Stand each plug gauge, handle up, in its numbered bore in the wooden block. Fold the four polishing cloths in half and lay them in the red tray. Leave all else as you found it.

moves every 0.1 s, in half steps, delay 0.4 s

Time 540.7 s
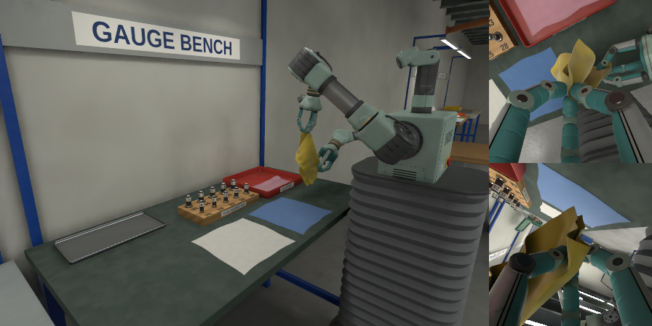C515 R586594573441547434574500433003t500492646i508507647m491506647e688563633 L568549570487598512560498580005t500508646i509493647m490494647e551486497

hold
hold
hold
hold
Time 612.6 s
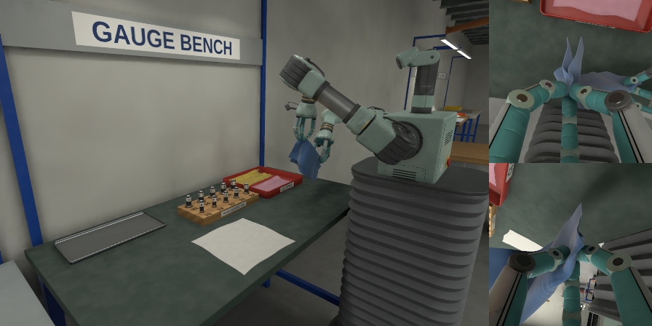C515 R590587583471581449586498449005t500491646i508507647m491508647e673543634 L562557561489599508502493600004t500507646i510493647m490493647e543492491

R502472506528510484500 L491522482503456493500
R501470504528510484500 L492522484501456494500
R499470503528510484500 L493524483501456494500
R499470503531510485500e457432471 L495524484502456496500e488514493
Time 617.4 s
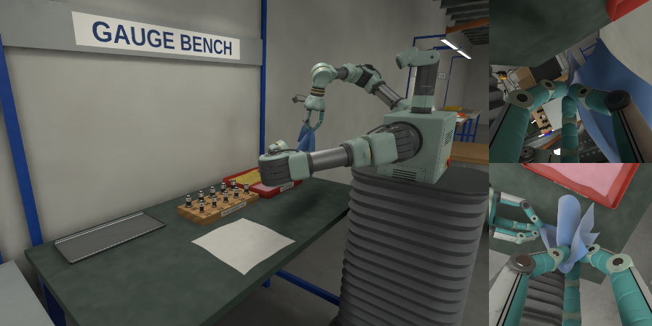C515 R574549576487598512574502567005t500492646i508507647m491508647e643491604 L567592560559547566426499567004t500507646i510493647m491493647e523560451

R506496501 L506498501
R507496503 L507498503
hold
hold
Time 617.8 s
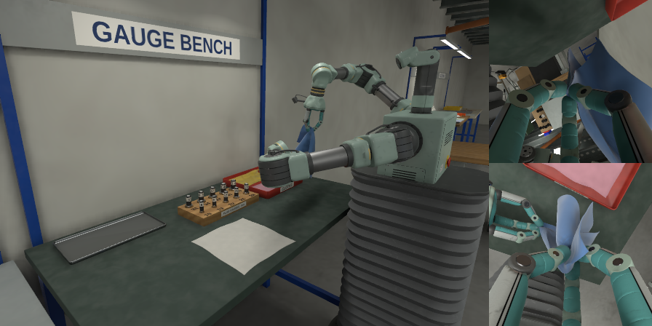C515 R574549576487598512573501568005t500492646i508507647m491508647e643491604 L567592560559547566425499567004t500507646i510493647m491493647e523561451

hold
hold
hold
hold
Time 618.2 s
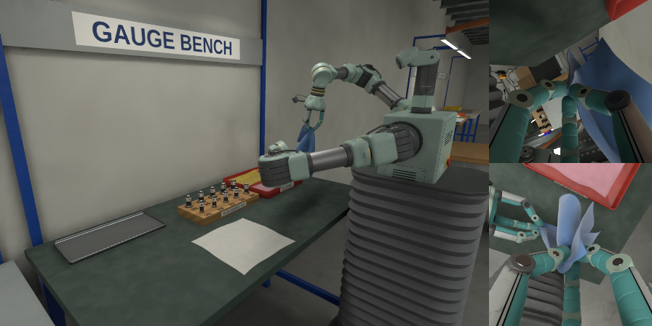C515 R574549576487598512573501568005t500492646i508507647m491508647e643491604 L568592560559547566425499567004t500507646i510493647m491493647e523561452

hold
hold
hold
hold
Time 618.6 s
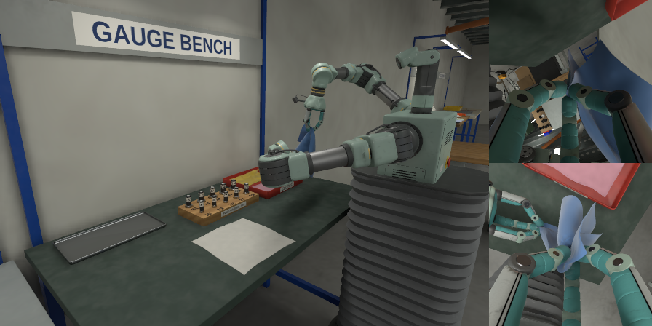C515 R574549576487598512573501568005t500492646i508507647m491508647e643491604 L568592560559547566425499567004t500507646i510493647m491493647e523561452

hold
hold
Lt500505500
Lt500508498
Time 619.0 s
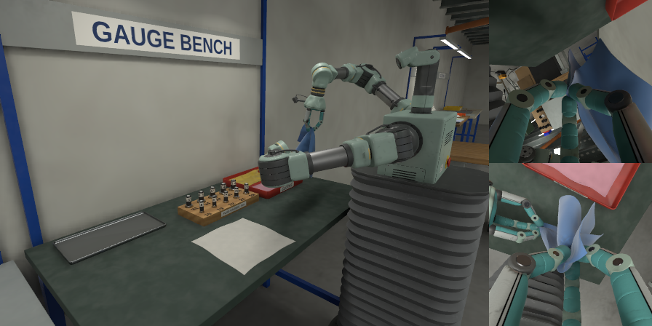C515 R574549576487598512573501568005t500492646i508507647m491508647e643491604 L568592560559547566425499567004t500507646i510493647m491493647e523561452

Lt500513502
Lt500518505
Lt500520505
Lt500518503
Lt500516501
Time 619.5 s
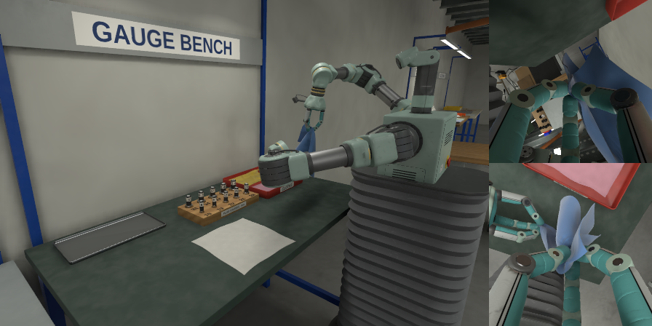C515 R574549576487598512573501568005t500492646i508507647m491508647e643491604 L568592560559547566425499567006t500512645i509495647m491495647e523561452

Lt500516499
Lt500515499
Lt500515498
Lt500516497
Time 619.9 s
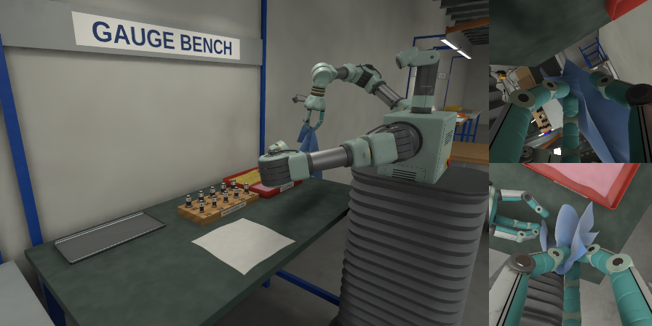C515 R574549576487598512573501568005t500492646i508507647m491508647e643491604 L568592560559547566425499567021t500535650i509495647m491495647e523561452

hold
hold
hold
hold
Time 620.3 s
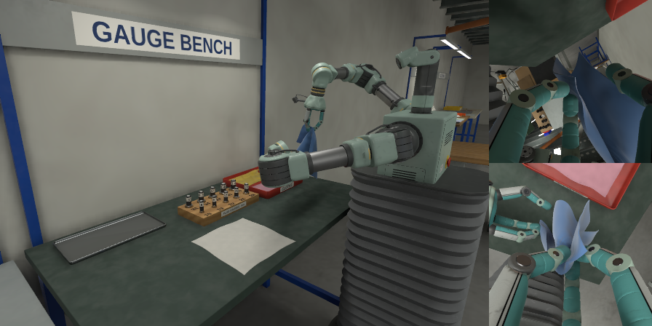C515 R574549576487598512573501568005t500492646i508507647m491508647e643491604 L568592560559547566425499567034t500554649i509495647m491495647e523561452

hold
hold
hold
hold
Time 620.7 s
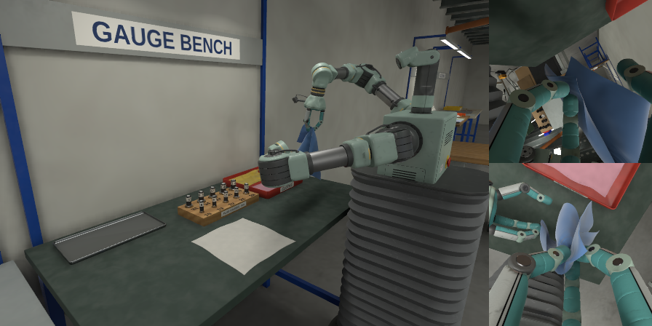C515 R574549576487598512573501568005t500492646i508507647m491508647e643491604 L568592560559547566425499567040t500563647i509495647m491495647e523561452

L502494496
L501492490
L495488482
L492486474
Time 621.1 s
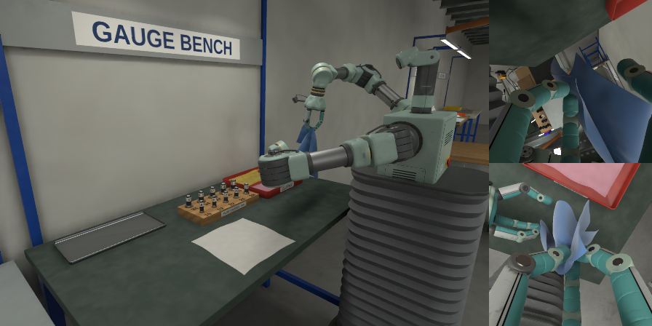C515 R574549576487598512573501568005t500492646i508507647m491508647e643491604 L568592560559547566425499567040t500563646i509495647m491495647e523561452

L492484469
L492484469
L492486474
L494488480e502488484
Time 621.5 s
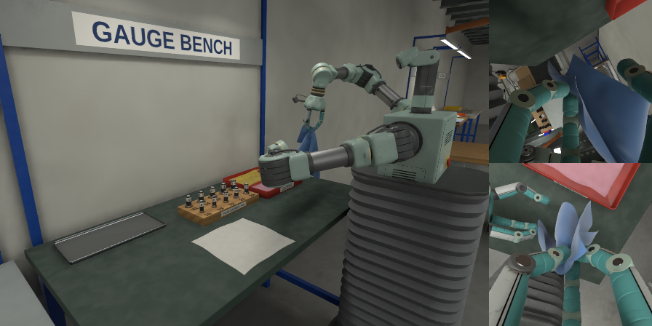C515 R574549576487598512573501568005t500492646i508507647m491508647e643491604 L567591558558547566425499567040t500563646i509495647m491495647e523560450

L498492487
hold
L502496496
hold
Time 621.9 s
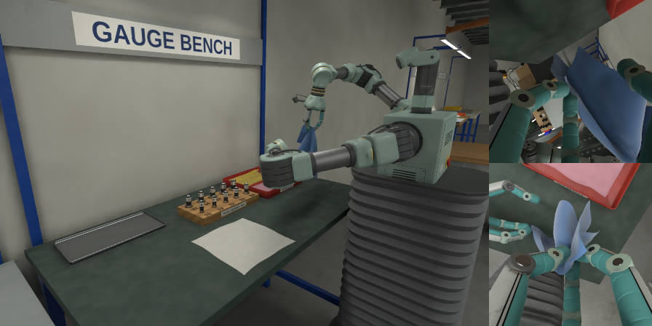C515 R574549576487598512573501568005t500492646i508507647m491508647e643491604 L565589554559547566425499567040t500563646i509495647m491495647e524559445

hold
hold
hold
hold
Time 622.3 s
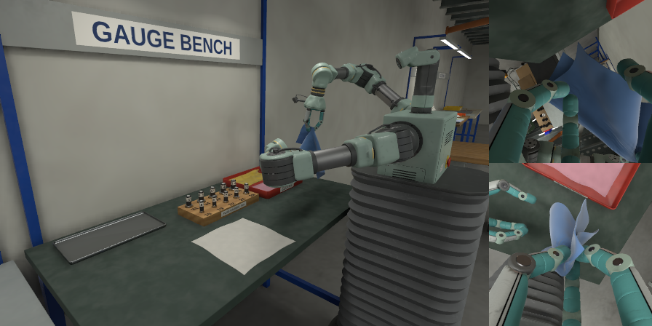C515 R574549576487598512573501568005t500492646i508507647m491508647e643491604 L565589553559547566425499567040t500563646i509495647m491495647e524558444

hold
hold
hold
hold
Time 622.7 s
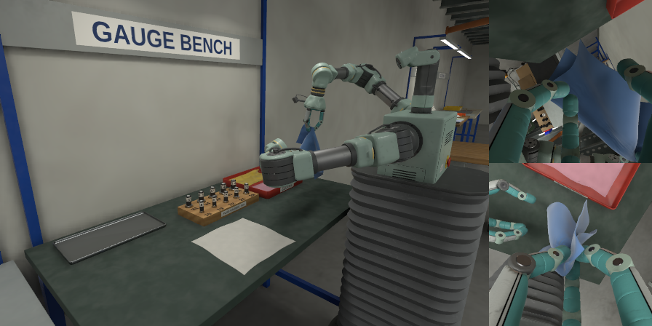C515 R574549576487598512573501568005t500492646i508507647m491508647e643491604 L565589552559547566425499567040t500563646i509495647m491495647e524558443

hold
hold
hold
hold
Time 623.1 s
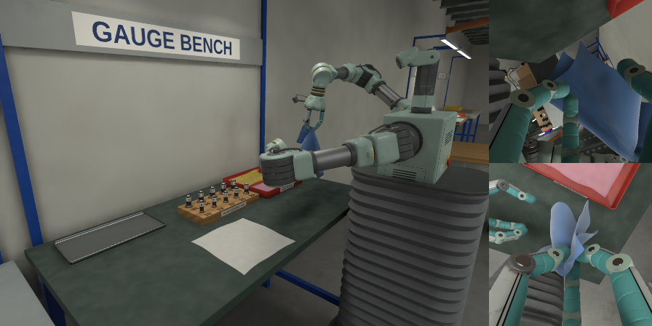C515 R574549576487598512573501568005t500492646i508507647m491508647e643491604 L565589552559547566425499567040t500563646i509495647m491495647e524558443

hold
hold
hold
hold
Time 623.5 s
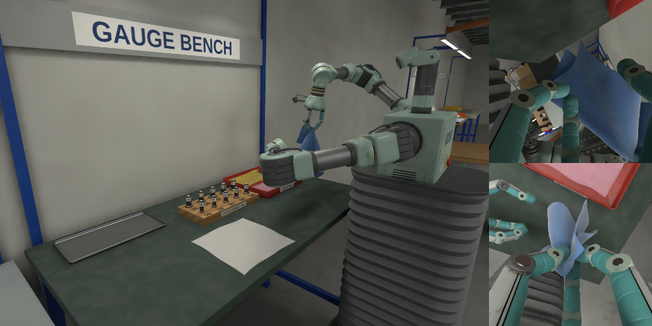C515 R574549576487598512573501568005t500492646i508507647m491508647e643491604 L565589552559547566425499567040t500563646i509495647m491495647e524558443

hold
hold
hold
hold
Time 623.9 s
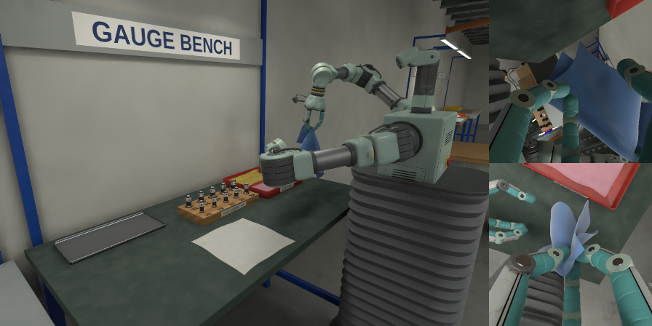C515 R574549576487598512573501568005t500492646i508507647m491508647e643491604 L565589552559547566425499567040t500563646i509495647m491495647e524558443

hold
hold
hold
hold
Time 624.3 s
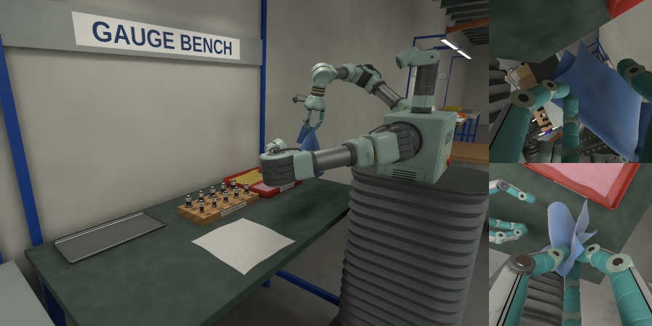C515 R574549576487598512573501568005t500492646i508507647m491508647e643491604 L565589552559547566425499567040t500563646i509495647m491495647e524558443

hold
hold
hold
hold
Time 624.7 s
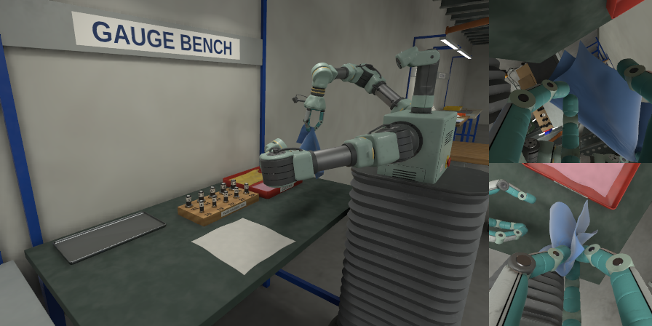C515 R574549576487598512573501568005t500492646i508507647m491508647e643491604 L565589552559547566425499567040t500563646i509495647m491495647e524558443

hold
hold
hold
R504498499500502500500
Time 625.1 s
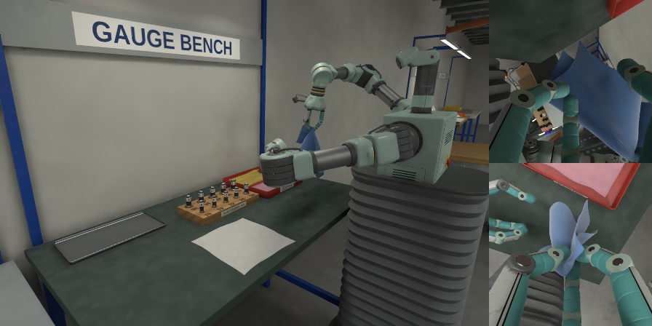C515 R574549576487598512573501568005t500492646i508507647m491508647e643491604 L565589552559547566425499567040t500563646i509495647m491495647e524558443

R504498499500506500500
R504498499498512501500
R504498502497518502500
R504498502496526505500
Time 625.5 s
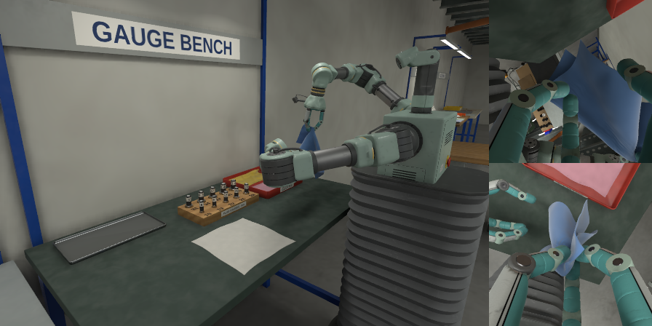C515 R574549576487598512573501568005t500492646i508507647m491508647e643491604 L565589552559547566425499567040t500563646i509495647m491495647e524558443

R504498502496530505500
R506498501496532505500
R506498501495532503500
R506498501495532503500
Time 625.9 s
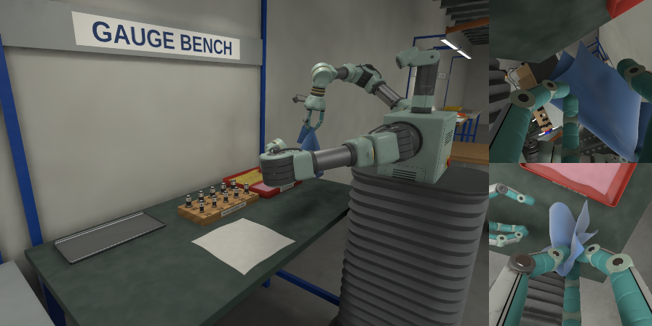C515 R574549576487598512577502563005t500492646i508507647m491508647e643491604 L565589552559547566425499567040t500563646i509495647m491495647e524558443

R504496502495534503500
R504496502496534505500
R504496502496534505500
R506498501496532505500
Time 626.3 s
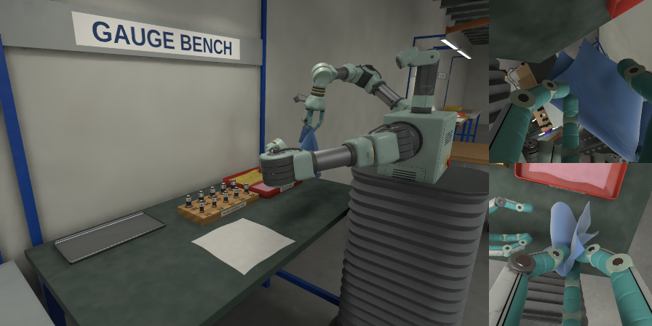C515 R574549577487598512587506549005t500492646i508507647m491508647e643491605 L565589552559547566425499567040t500563646i509495647m491495647e524558443

R506498501496532505500
R504498499495532503500
R504498499495532503500
R504498499495532503500
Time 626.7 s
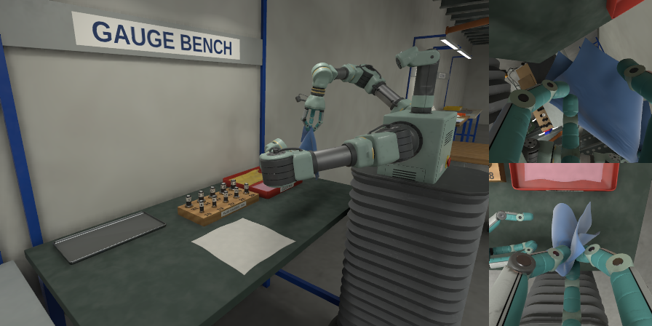C515 R574549577487598512594508533005t500492646i508507647m491508647e643491605 L565589552559547566425499567040t500563646i509495647m491495647e524558443

R506498501496532505500
R506498501496534505500
R504498502496534505500
R504498502495534503500
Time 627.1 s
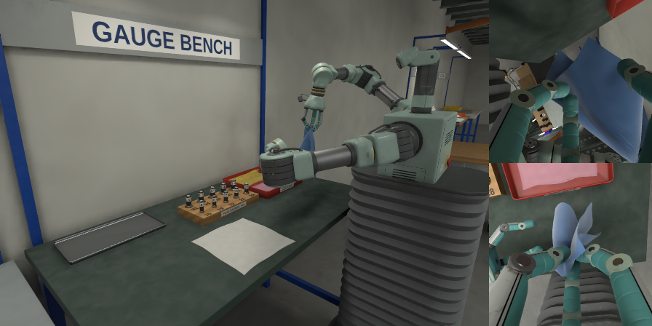C515 R575549577487598512598511516005t500492646i508507647m491508647e643492605 L565589552559547566425499567040t500563646i509495647m491495647e524558443

R504498502495532503500
R506498501495532503500
R506496501496532505500
R506496501496534505500
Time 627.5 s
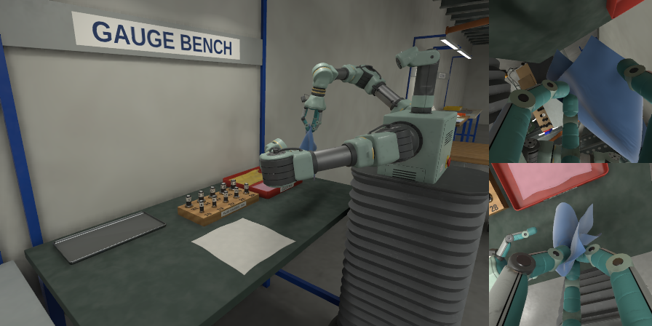C515 R575549577487598512599514495005t500492646i508507647m491508647e644492606 L565589552559547566425499567040t500563646i509495647m491495647e524558443

R506496501496534505500
R504498499496534505500
R503498501495532503500
R503498501497530502500
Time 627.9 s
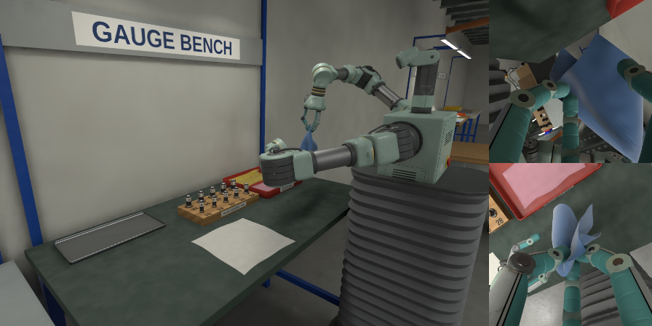C515 R575549577487598512597515479005t500492646i508507647m491508647e644492606 L565589552559547566425499567040t500563646i509495647m491495647e524558443

R504498502497526502500
R506498501498520504500
R506498501498514504500
hold
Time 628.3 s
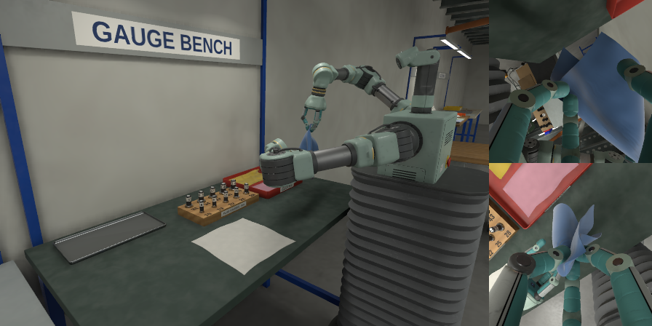C515 R575549577487598512590517461005t500492646i508507647m491508647e644493606 L565589552559547566425499567040t500563646i509495647m491495647e524558443

R503498501500504500500
hold
hold
hold
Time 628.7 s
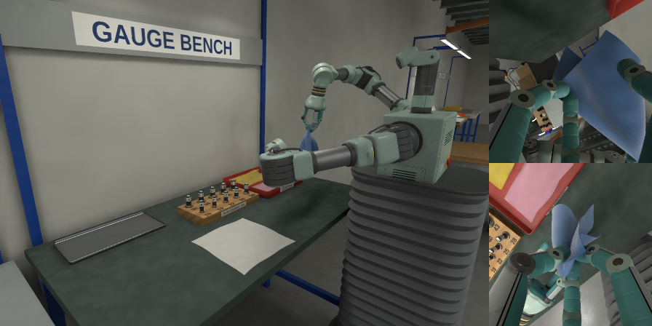C515 R575549578487598512584518449005t500492646i508507647m491508647e644493607 L565589552559547566425499567040t500563646i509495647m491495647e524558443

hold
hold
hold
hold
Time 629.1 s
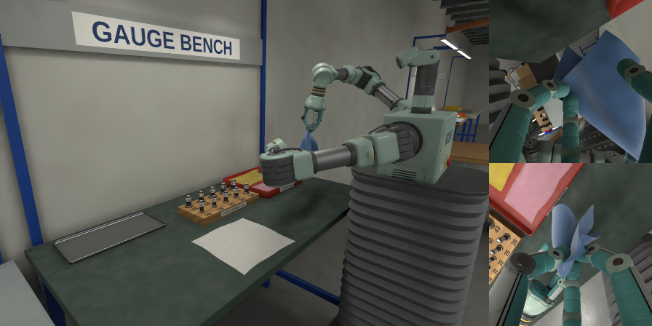C515 R575549578487598512584517448005t500492646i508507647m491508647e644493606 L565589552559547566425499567040t500563646i509495647m491495647e524558443

hold
hold
hold
hold
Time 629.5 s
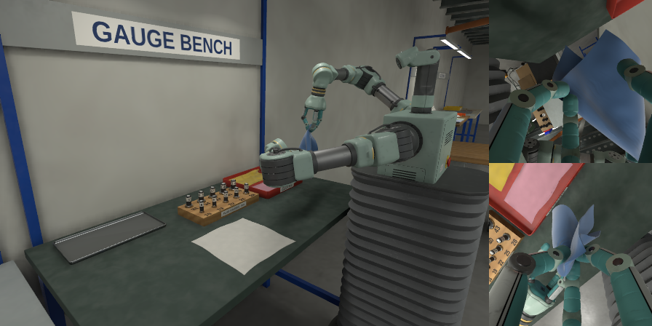C515 R575549578487598512584517448005t500492646i508507647m491508647e644493606 L565589552559547566425499567040t500563646i509495647m491495647e524558443

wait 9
L499494496
L495492489
L487488480
L482484473
L484484468
L489484462
L504488462
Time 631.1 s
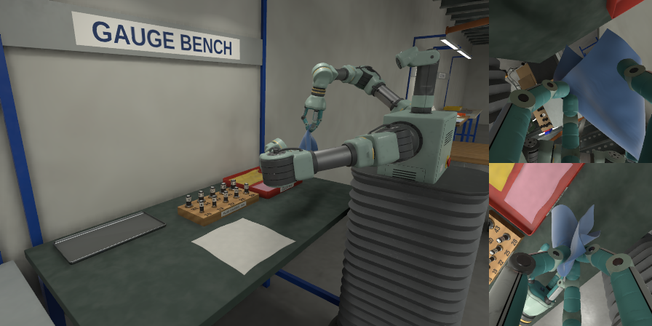C515 R575549578487598512584517448005t500492646i508507647m491508647e644493606 L564588552559547566426499567040t500563646i509495647m491495647e524557443

L516492463
L523496470500502500500
L521496477
L517498486
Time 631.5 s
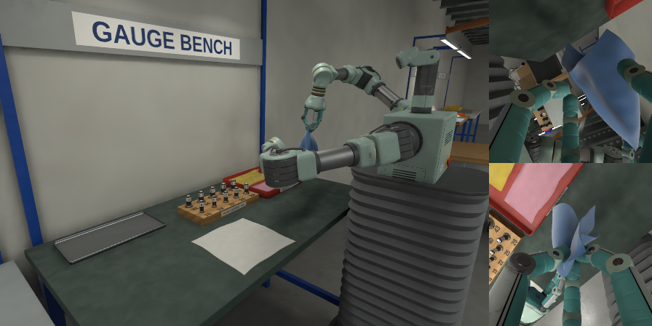C515 R575549578487598512584517448005t500492646i508507647m491508647e644493606 L561587548558547566425499567040t500563646i509495647m491495647e525556438

hold
L506498498
R504498499
hold
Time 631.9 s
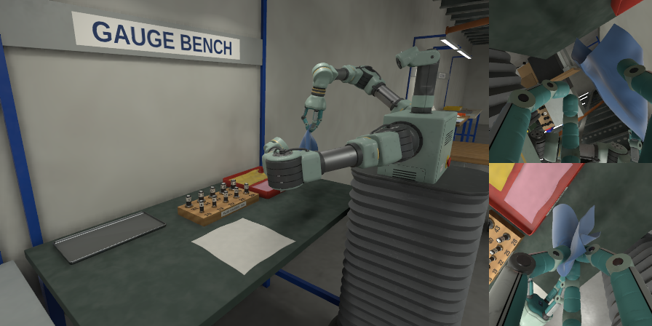C515 R575549578487598512584517448005t500492646i508507647m491508647e644493606 L563586542559547566426499567040t500563646i509495647m491495647e527556433

hold
hold
hold
hold
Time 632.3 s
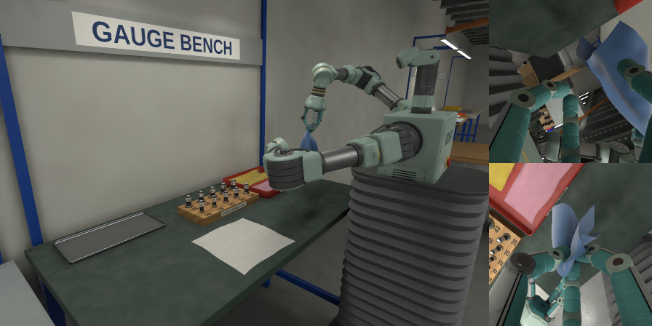C515 R575549578487598512584517448005t500492646i508507647m491508647e644493606 L564586541559547566426499567040t500563646i509495647m491495647e527555432

hold
hold
hold
hold
